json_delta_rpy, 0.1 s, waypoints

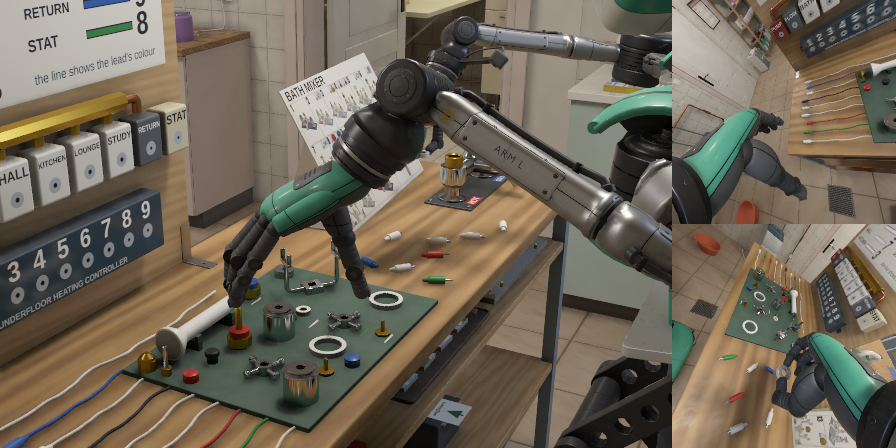R 489 -189 192, 0 0 -100, 31 95 0, 9, tips 18 30 107, 18 63 108, 6 45 65, -10 43 58, -22 41 52. L 312 494 273, 1 0 -100, -88 -47 -1, 96, tips 15 12 123, 21 -106 124, 4 -106 125, -13 -107 122, -28 -104 102. Base. Camera -108 1169 648, 46 -81 -36, -87 -49 0

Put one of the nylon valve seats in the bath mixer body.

{"right": {"position": {"x": 17.9, "y": -74.1, "z": -0.5}, "rotation": {"roll": -0.6, "pitch": -0.1, "yaw": -10.6}, "grip": 0.00, "thumb": {"thumb_x": -0.1, "thumb_y": 3.7, "thumb_z": -1.1}, "index": {"index_x": 0.5, "index_y": -4.8, "index_z": -2.3}, "middle": {"middle_x": 0.0, "middle_y": -0.3, "middle_z": 0.2}, "ring": {"ring_x": 0.2, "ring_y": -1.1, "ring_z": 0.6}, "little": {"little_x": 0.3, "little_y": 0.0, "little_z": -0.1}}, "left": {"position": {"x": 0.2, "y": -0.1, "z": 0.4}}, "base": {"forward": 0.0, "left": -0.4, "turn_left": 0.0}}
